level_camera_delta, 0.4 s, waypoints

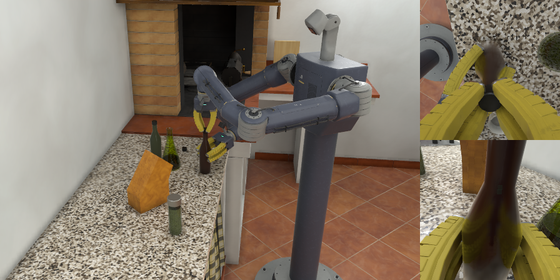R -29 842 1633, -72 24 -65, -67 0 74, 48. L -19 721 1642, 0 100 0, -99 0 15, 7. Camera 932, 0 42 91, 100 0 0

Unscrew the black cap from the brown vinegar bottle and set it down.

R499501500500500500491 L500493500500447499494
